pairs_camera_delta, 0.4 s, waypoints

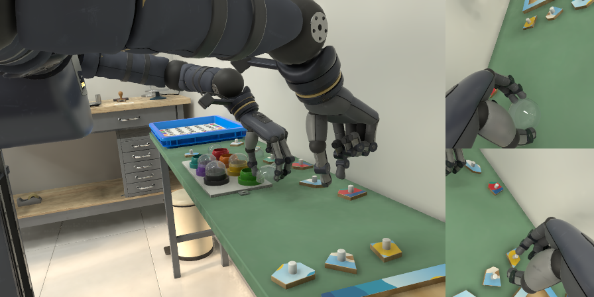R 160 36 527, 8 97 22, 74 -20 65, 12, tips 15 28 124, 15 66 125, 7 44 74, -10 41 66, -21 39 60. L 99 52 806, 8 97 22, -76 -8 64, 47, tips 15 -15 125, 24 -76 126, 6 -77 125, -10 -41 56, -22 -41 51. Base. Camera 301, -8 -97 -22

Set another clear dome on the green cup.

R: position x=+0 y=+0 z=+0 rotation rx=-0.1 ry=+0.0 rz=+0.0 grip=+1 thumb thumb_x=+0 thumb_y=+0 thumb_z=+0 index index_x=+0 index_y=+0 index_z=+0 middle middle_x=+0 middle_y=+0 middle_z=+0 ring ring_x=+0 ring_y=+0 ring_z=+0 little little_x=+0 little_y=+0 little_z=+0 | L: position x=-27 y=-24 z=+87 rotation rx=+0.1 ry=+0.0 rz=+0.3 grip=-15 thumb thumb_x=+0 thumb_y=-11 thumb_z=-1 index index_x=-1 index_y=+5 index_z=-1 middle middle_x=+0 middle_y=+6 middle_z=-1 ring ring_x=+0 ring_y=-2 ring_z=-1 little little_x=+1 little_y=+0 little_z=+0 | base forward=+0 left=+0 turn_left=+0.0
